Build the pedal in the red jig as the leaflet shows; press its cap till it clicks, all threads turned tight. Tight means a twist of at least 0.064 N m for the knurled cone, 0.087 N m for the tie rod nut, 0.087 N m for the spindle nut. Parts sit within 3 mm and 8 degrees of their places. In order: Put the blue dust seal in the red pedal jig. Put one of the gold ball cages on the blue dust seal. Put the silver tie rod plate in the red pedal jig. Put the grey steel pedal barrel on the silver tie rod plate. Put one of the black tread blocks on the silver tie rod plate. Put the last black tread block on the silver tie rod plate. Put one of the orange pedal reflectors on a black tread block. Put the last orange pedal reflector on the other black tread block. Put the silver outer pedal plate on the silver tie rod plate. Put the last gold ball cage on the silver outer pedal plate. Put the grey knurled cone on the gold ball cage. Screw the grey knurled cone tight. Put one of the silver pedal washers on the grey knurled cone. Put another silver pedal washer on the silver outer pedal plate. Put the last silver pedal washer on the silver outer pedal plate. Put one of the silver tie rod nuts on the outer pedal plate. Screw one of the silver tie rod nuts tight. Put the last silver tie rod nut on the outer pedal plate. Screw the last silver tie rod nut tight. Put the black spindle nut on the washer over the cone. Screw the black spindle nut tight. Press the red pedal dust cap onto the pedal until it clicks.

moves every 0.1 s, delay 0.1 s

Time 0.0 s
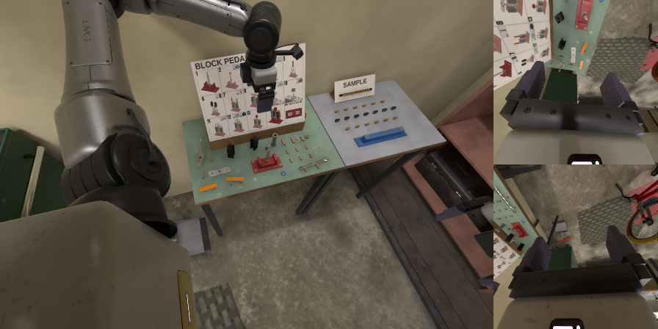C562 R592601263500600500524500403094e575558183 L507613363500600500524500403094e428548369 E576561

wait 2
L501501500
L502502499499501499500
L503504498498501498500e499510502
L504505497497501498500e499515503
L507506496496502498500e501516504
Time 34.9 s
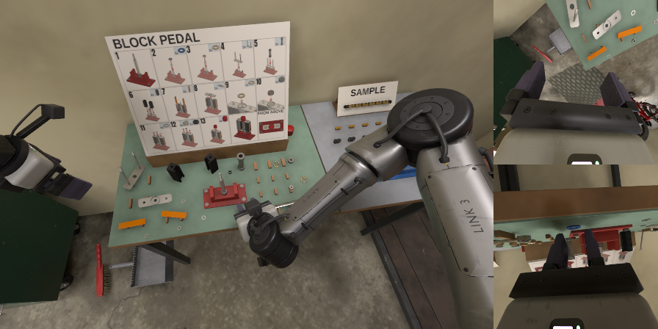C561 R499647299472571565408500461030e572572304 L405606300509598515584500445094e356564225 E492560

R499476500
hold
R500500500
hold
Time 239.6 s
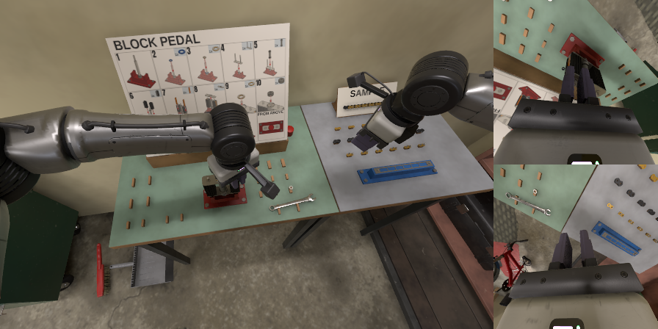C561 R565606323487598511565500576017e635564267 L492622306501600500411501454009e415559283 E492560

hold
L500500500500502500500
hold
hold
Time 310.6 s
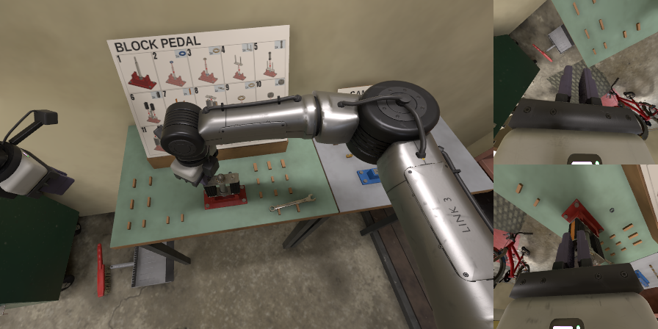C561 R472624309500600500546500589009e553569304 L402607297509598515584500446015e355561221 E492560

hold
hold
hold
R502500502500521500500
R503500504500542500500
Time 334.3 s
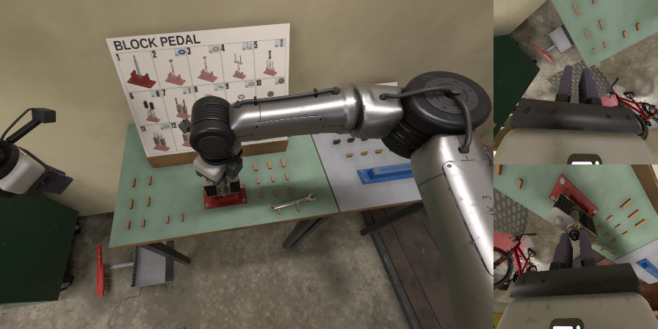C561 R485619307500600500544500590015e566565304 L402606297510598515584500446015e355561221 E492560

R500500505500439500500
R499500505500439500500
R498501504500439500500
R497501504500440500500e498500500
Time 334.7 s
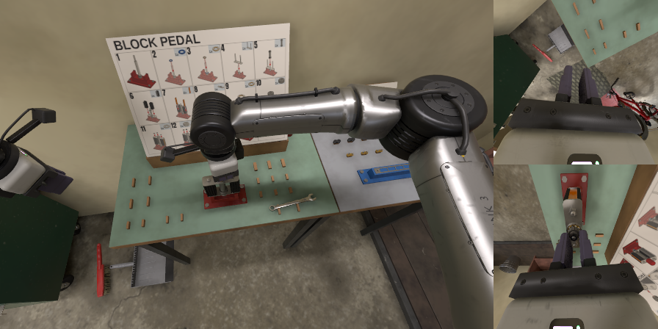C561 R485619309500600500459500591015e566566304 L402606297509598515584500446015e355560221 E492560

R497500504501440500500
R496499503501439500500
R495500501500439500500
R495500500500440500500e496500500
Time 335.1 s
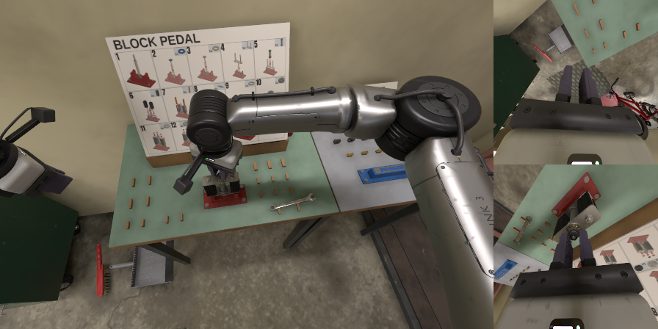C561 R483619310500600500404500527015e565567304 L402606297510598515584500446015e355560221 E492560

R495500500500440500500e496498500
R495500499500439500500e496499500
R495500498500443500492
R497500498500464500500
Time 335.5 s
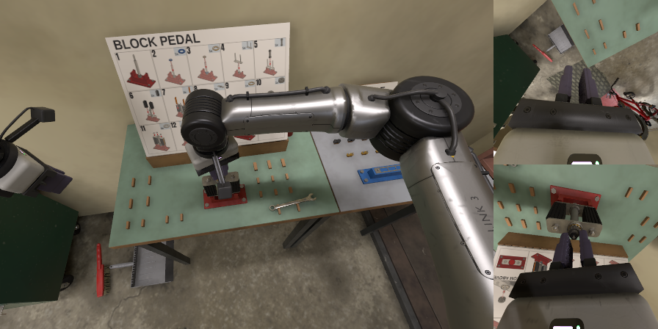C561 R481619310500600500417500444015e563567304 L402606297509598515584500446015e355560221 E492560

R499499499500486500500
R501500500
hold
hold
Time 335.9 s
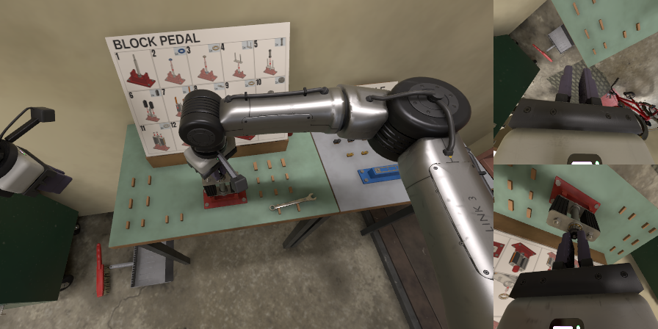C561 R481618310500600500431500427010e562567304 L402606297510598515584500446015e355560221 E492560

R500501500500504500500
R502500501500524500500
R503500501500547500500
R504501501500559500500e503498500
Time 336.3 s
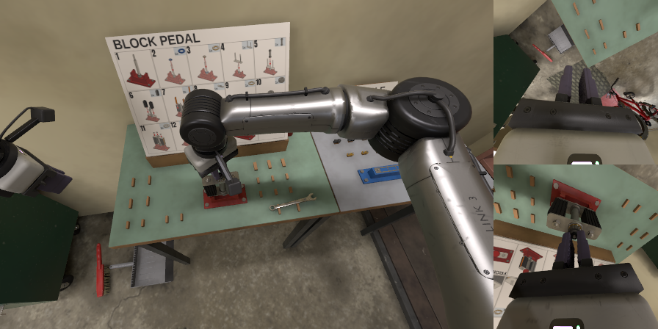C561 R481618310500600500417500445009e562568304 L402606297509598515584500446015e355560221 E492560

R504501500500560500500e503497500
R504501499500560500500e504497500
R504501498500560500500e504499500
R503501497500561500500e504498499
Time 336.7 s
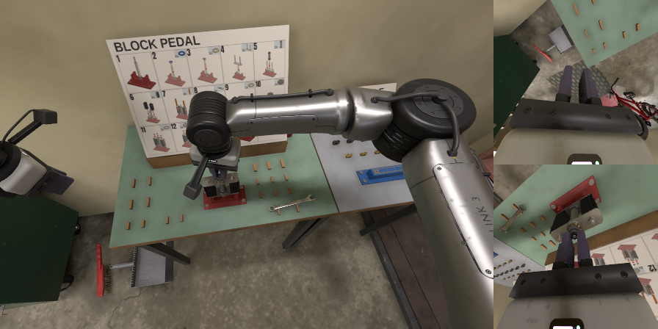C561 R484620311500600500404500528009e564568304 L403607298510598515584500446015e355561221 E492560

R502501496500561500500
R501500495500561500500
R500500495500560500500e502496500
R499501495500560501500e501496500
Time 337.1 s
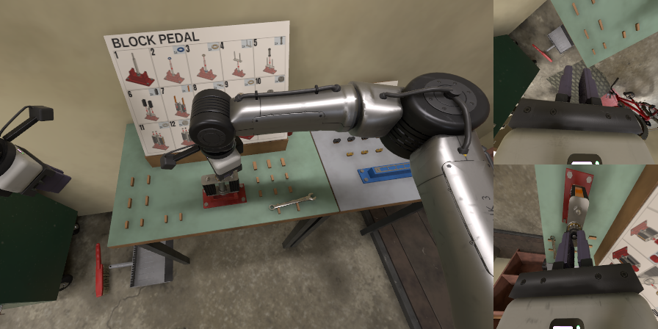C561 R485618309501600500460500592009e566566304 L403605297510598515584500446015e355560221 E492560

R497501495500561501500e499497500
R496501495500561500500e498498500
R495501496500560500500e497497500
R494501497500560500500
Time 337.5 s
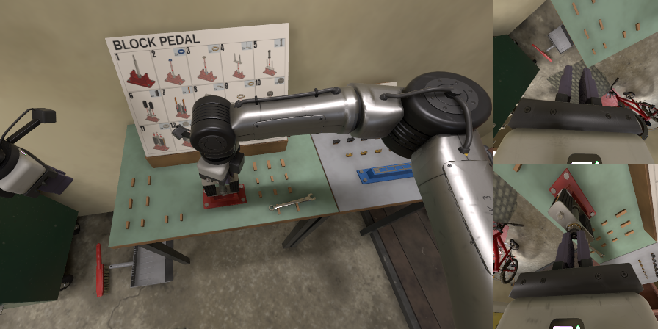C561 R485619307501600500544500590009e566565304 L403606297510598515584500446015e355561221 E492560

R494500498500561501500
R493500499501561501500
R493500500501561500500e494497500
R493500501500560500500e493496500
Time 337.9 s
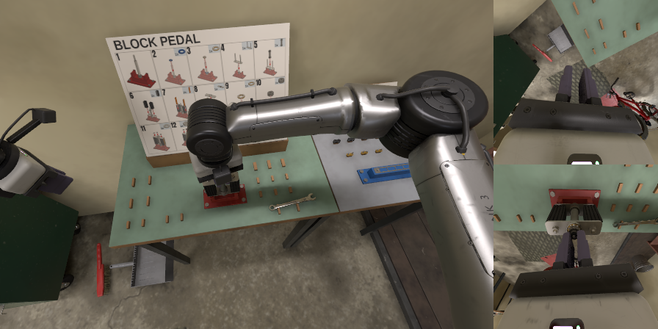C561 R484619305501600500597499524009e565564304 L403606297510598515584500446015e355560221 E492560

R493500503500560501500e495497500
R494500504501561501500e495498500
R495500505501561500500e495498500
R496500505500560500500e496497500
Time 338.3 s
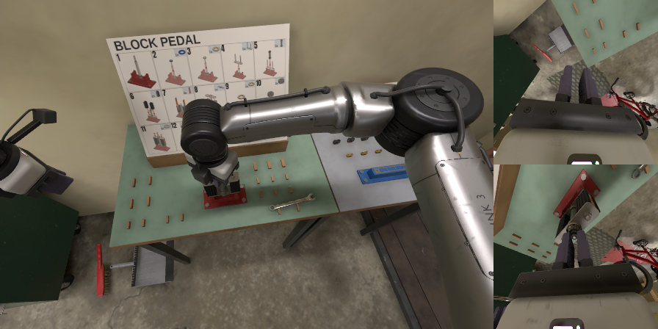C561 R481620306500600500580500441009e562563304 L402607297509598515584500446015e355561221 E492560

R497500505500556500506e497495499
R498500504501536500500
R499500502501514500500
hold
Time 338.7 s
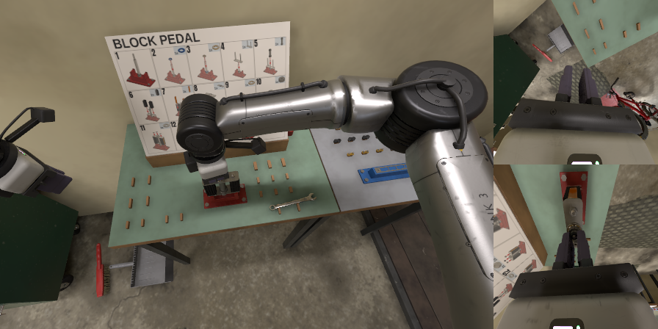C561 R480618307501600500529500404009e561561304 L402605297510598515584500446015e355560221 E492560

hold
R500500500500500500500
R501501499500496500500
R501501498500476500500
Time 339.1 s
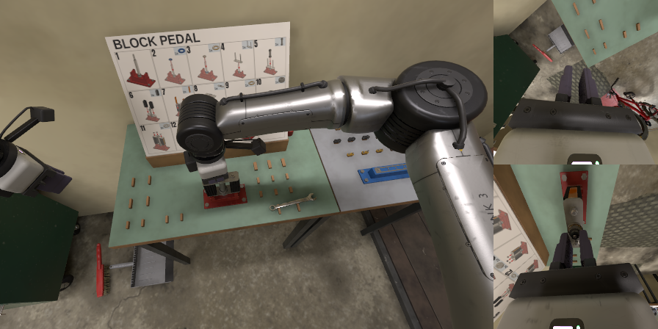C561 R480618307500600500528500404015e561561304 L402605297510598515584500446015e355560221 E492560

R502500497500454500500
R503500496500442500500e504504501
R504499497500439500500e505500500
R505500498500439500500e505501500
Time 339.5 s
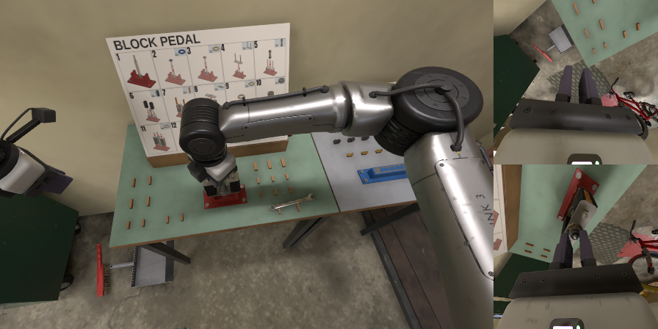C561 R481620306500600500581500441015e562564304 L402607297509598515584500446015e355561221 E492560

R506501499500440500500e506504500
R505499500500440500500e505501500
R504501501500439500500
R504500502500439500500
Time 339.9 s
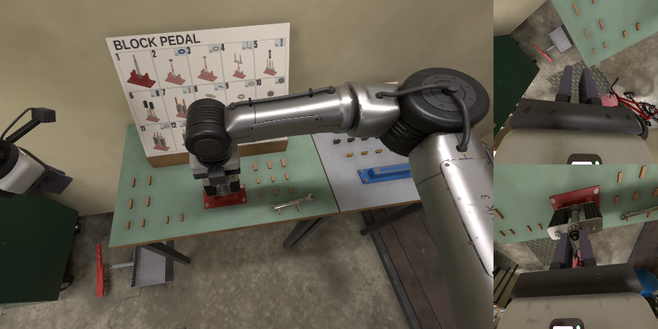C561 R483619306500600500597500524015e564563304 L402606297510598515584500446015e355560221 E492560

R504500503500440500500
R504500504500440499500e503500500
R503500505500440499500
R501499505500439500500
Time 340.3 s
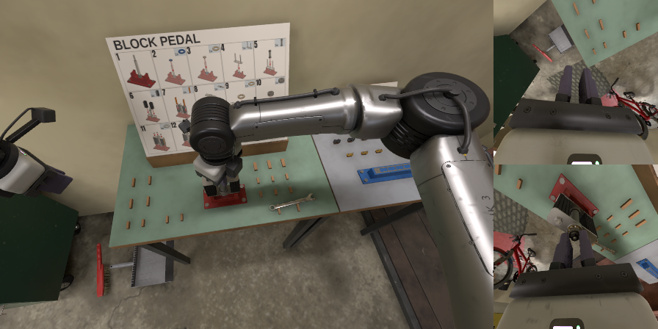C561 R485619307500600500544500590015e566565304 L402606297510598515584500446015e355561221 E492560

R500500505500439500500
R499500504500440500500e500500500
R498500504500440500500
R497500504500439500500
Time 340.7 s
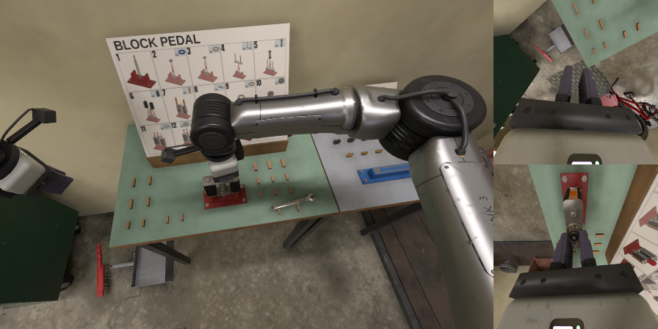C561 R485619309500600500459500591015e566567304 L402606297509598515584500446015e355561221 E492560

R496501504500439500500
R495500503500440500500e497500500
R495499502500440500500e496498500
R496500501500440500500e497499500
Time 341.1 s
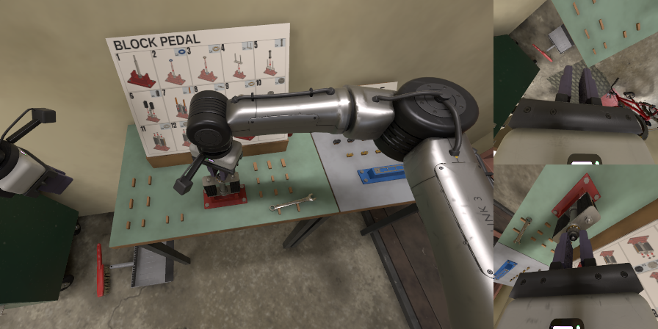C561 R483619310500600500404500528015e565567304 L402606297509598515584500446015e355560221 E492560

R495500499500439500500
R495500498500439500500
R495500497500444501492
R498500498500464501500
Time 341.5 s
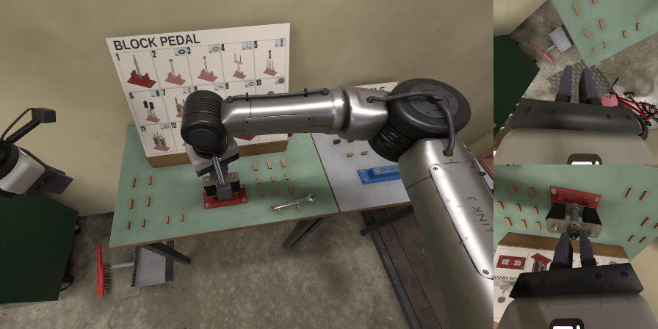C561 R481619310500600500417500444015e562568304 L402606297509598515584500446015e355560221 E492560

R500500499500486500500
R500500500
R499500500500500500500
hold
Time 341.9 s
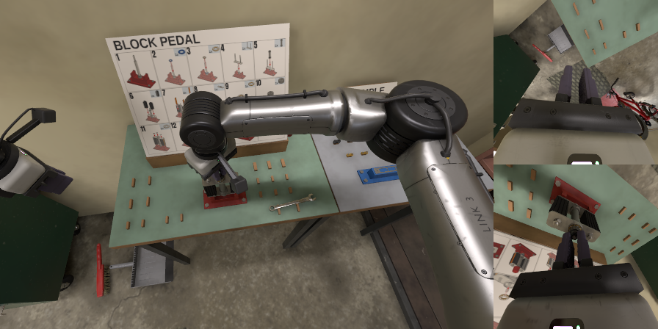C561 R481619310500600500431500428009e562569304 L402606297510598515584500446015e355560221 E492560

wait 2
R501500501500524500500e500497500
R503500502500549500500
R504500502500560500500e504497500
R504500501500560500500e504497500
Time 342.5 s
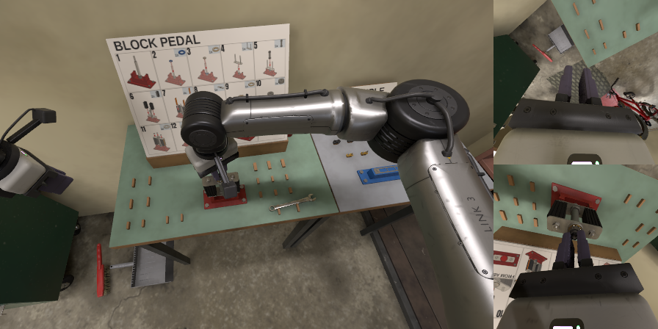C561 R482620310500600500411500454009e563569304 L402606297510598515584500446015e355561221 E492560

R504500499500560500500e505497499
R504500498500561500500e505498500
R503500497500561500500e503499500
R502500496500561500500
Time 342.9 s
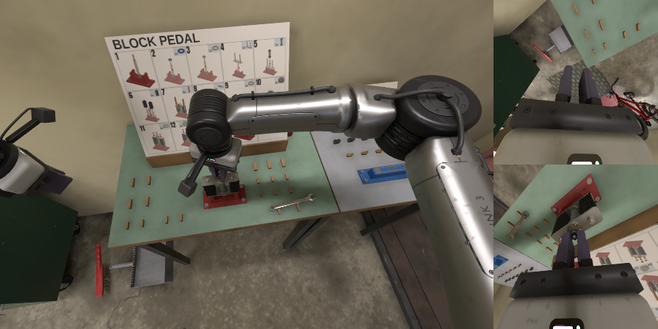C561 R484619310500600500408500538009e565567304 L403606297510598515584500446015e355560221 E492560

R501500496500560500500e503498499
R500500495500560500500e502497500 Le500503499
R499500495500561500500e500498500
R498500495500561500500e501496500
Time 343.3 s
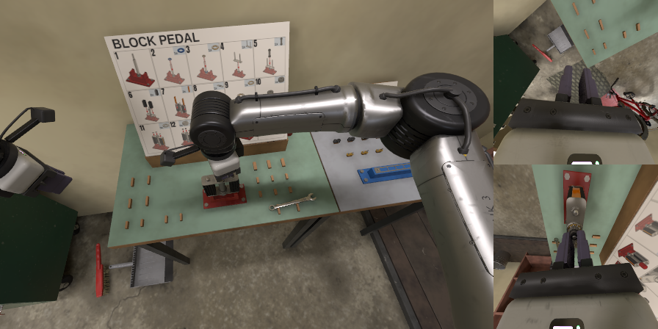C561 R485618309500600500470500595009e566565304 L403606297510598514584500446015e355560221 E492560

R497500495500560501500e498498500
R496500496500560501500e497499500
R495500497500561500500e496498500
R494500497500561500500e495497500
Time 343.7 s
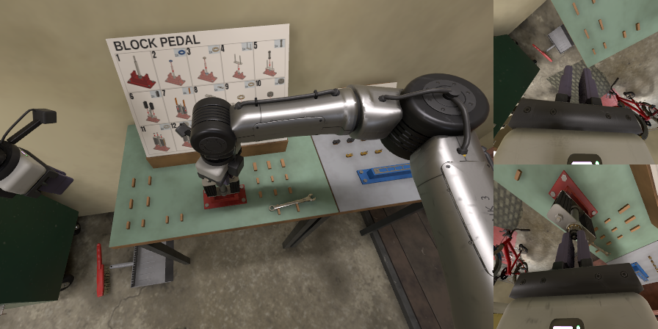C561 R485620307500600500554500584009e566566304 L403607297510598515584500446015e355560221 E492560

R494500499500560500500e495497500
R493500500501560501500e495497500
R493500501501561500500e495498500
R493500502500561500500e494498500
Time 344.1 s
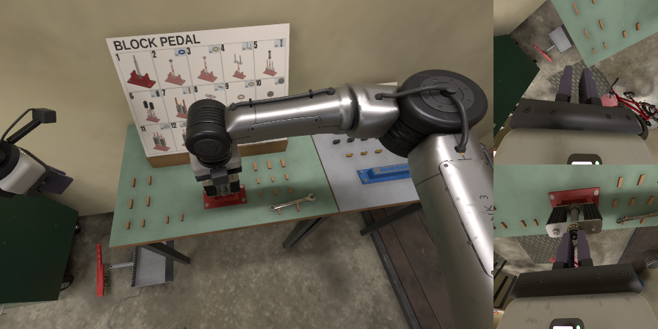C561 R483619306501600500599499513009e564564304 L402606297510598515584500446015e355560221 E492560

R494500503500560501500e496498500
R495500504501560501500e496498500
R495500505501561500500e495498500
R496500505500557500506e496497500
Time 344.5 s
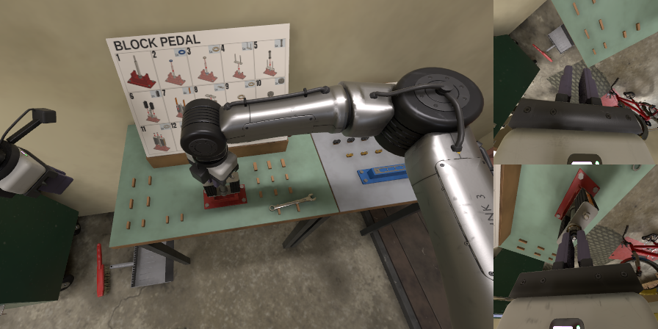C561 R481620306500600500574500433009e562563304 L402606297510598515584500446015e355560221 E492560

R498500504500536500500e498498500
R499500502501514501500e499499500
hold
hold
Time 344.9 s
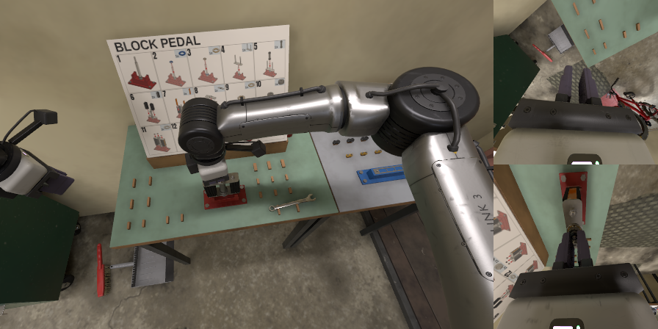C561 R480620307500600500528500404010e561563304 L402607297510598515584500446015e355561221 E492560

R500500500500499500500
R500500499500495500500
R501500498500475500500
R502500497500454500500
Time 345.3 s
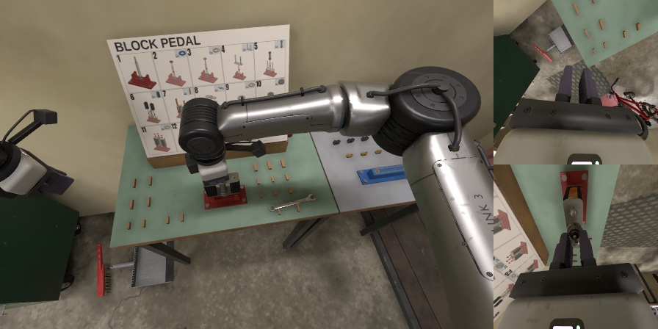C561 R480620307500600500530500405015e561563304 L402607297510598515584500446015e355561221 E492560

R504500496500442500500e503503500
R504500497500440499500e504502500
R505500498500440499500e504502500
R505500499500440500500e505501500
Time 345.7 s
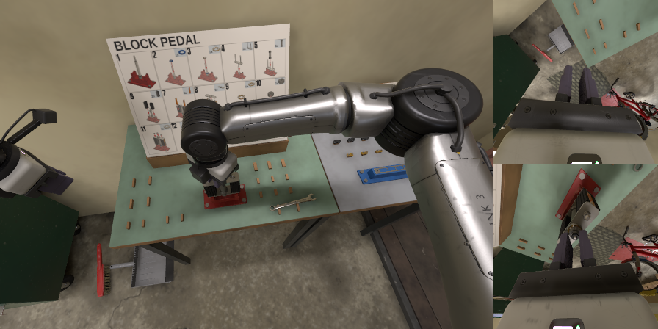C561 R481620306500600500587500450015e562564304 L402607297510598515584500446015e355560221 E492560

R505500500500439500500e506503500
R505500501500439500500e505502500
R504500502500439500500e504502500
R504500503500440500500e504503500
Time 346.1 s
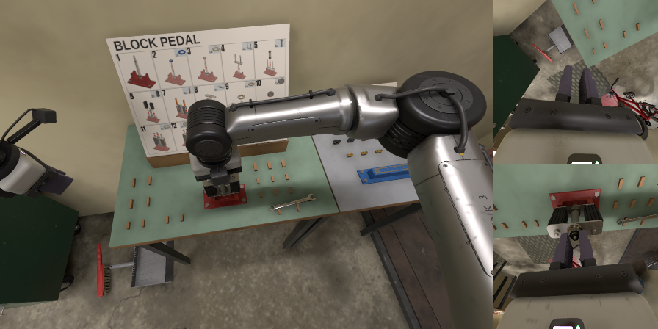C561 R483620306500600500594500535015e565565304 L402606297510598515584500446015e355560221 E492560

R503500504500440500500e503503500
R503500504500440499500e502502500
R502500505500439499500e501502500
R500500505500439500500e501502500
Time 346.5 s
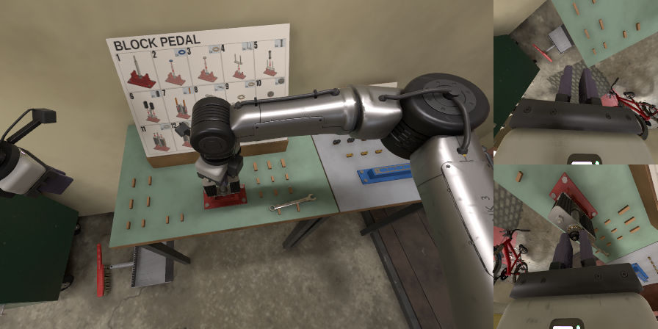C561 R485620307500600500534500594015e566566304 L402606297510598515584500446015e355560221 E492560

R499500505500439500500e499501500
R498500504500440500500
R497501504500440500500
R496500504500439500500
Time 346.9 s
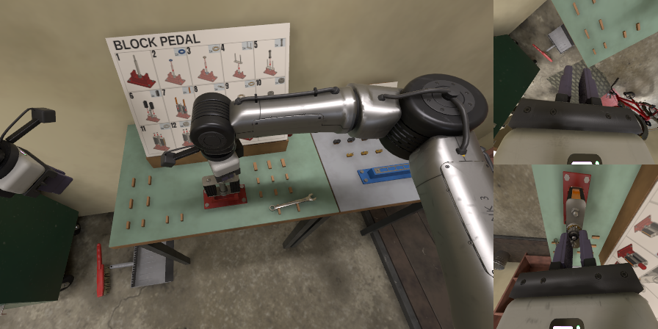C561 R485619309500600500450500586015e566566304 L402606297510598515584500446015e355560221 E492560

R496500503500439500500e496500500
R495500502500440500500e496498500
R495500501500440500500
R495499499500439500500
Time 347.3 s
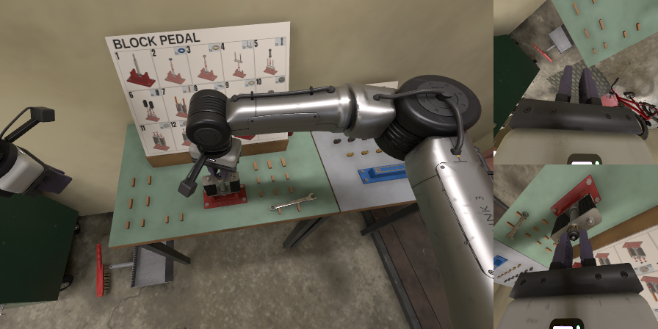C561 R483619311500600500401500517015e564567304 L402605297510598515584500446015e355560221 E492560

R495500498500439500500
R496500497500444500492e496499500
R497501498500464500500
R499500499500486501500
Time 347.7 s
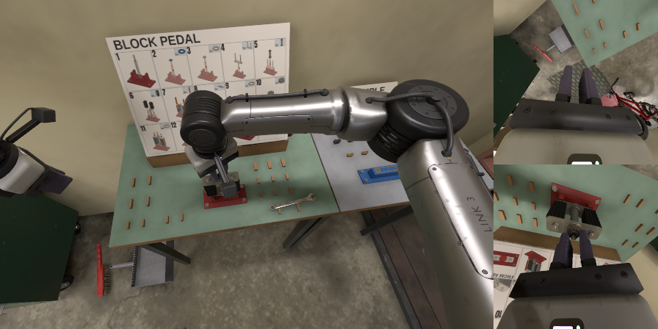C561 R481619310501600500422500437015e562568304 L402606297509598515584500446015e355560221 E492560

hold
R500500499500500500500
hold
R500500500500504500500
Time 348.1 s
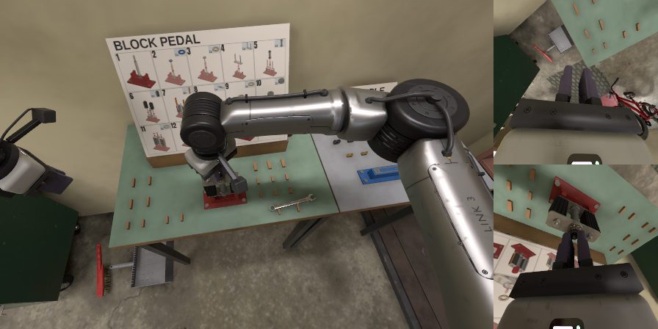C561 R481619310500600500431500428010e562568304 L402606297510598515584500446015e355560221 E492560

R501500501500524500500
R503500502500547500500
R504500501500559500500e504499500
R505500500500560500500e505497500
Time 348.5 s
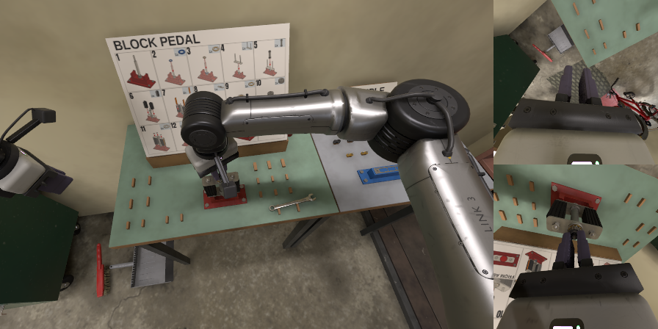C561 R482620311500600500411500454009e563568304 L402606297510598515584500446015e355560221 E492560

R504500499500560500500e504497500
R504500498500560500500e504497499
R503500497500561500500e504497500
R502500496500561501500
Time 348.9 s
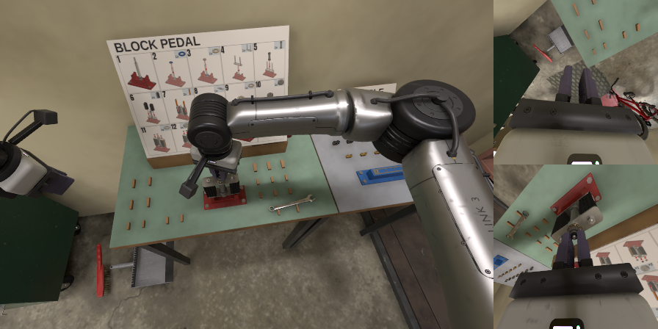C561 R484620311500600500408500538009e565567304 L403606297510598515584500446015e355560221 E492560

R501500495500561501500
R500500495500560501500e502498499
R499500495500561500500e500495500
R498500495500561500500e498497500
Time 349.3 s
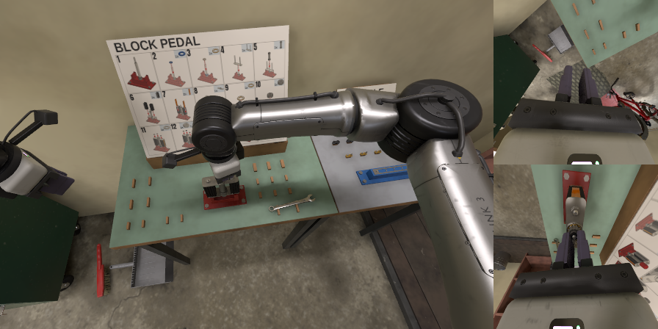C561 R485620309500600500470500595009e566567304 L403606297510598515584500446015e355560221 E492560

R496500495500561501500e498496500
R495500496500560501500
R494500497500560501500
R494500498500561501500
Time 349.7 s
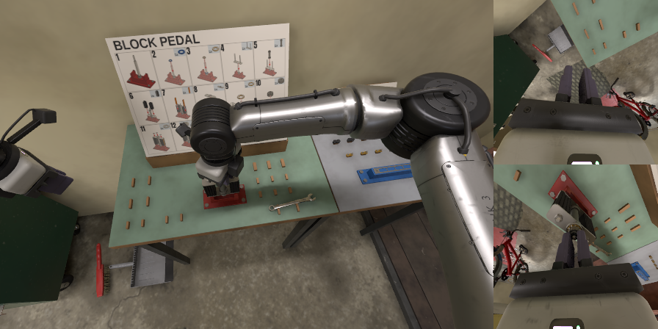C561 R485620307501600500554500584009e566565304 L403606297510598515584500446015e355560221 E492560

R493500499500561501500e495497500
R493500500500561500500e494496500
R493500501500561500500e494496500
R494500502501557501506e496498500
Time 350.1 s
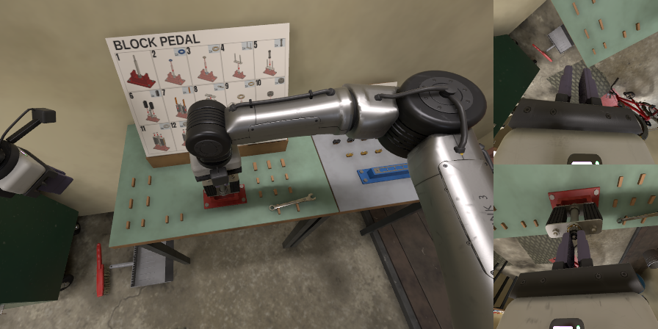C561 R483620305501600500599499512009e564565304 L403606297510598515584500446015e355560221 E492560

R496500502501536501500e498499500
Re498500500
R499500501500502500500
hold
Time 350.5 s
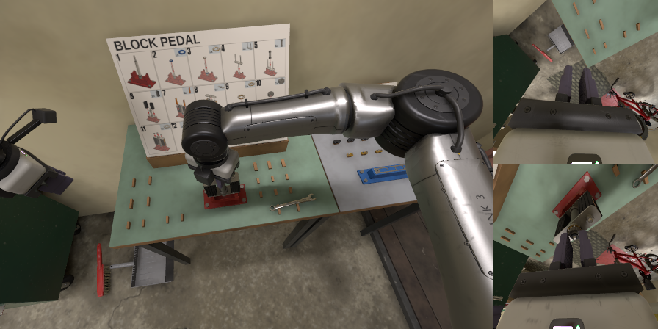C561 R482620306500600500591500459015e563564304 L402606297509598515584500446015e355560221 E492560

hold
R502499500500477500500
R504499500500453500500
R505500500500443500500e505502500
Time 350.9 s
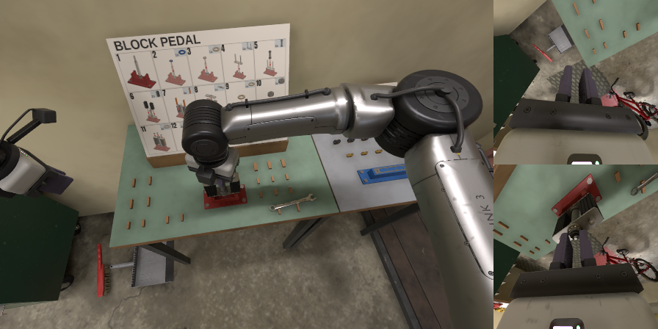C561 R482620306500600500598500480015e563564304 L402606297509598515584500446015e355560221 E492560

R505500500500442500500e505501500
R505500502500442500500e504501500
R504500503500442500500e503502500
R503500504500442500500e502503500
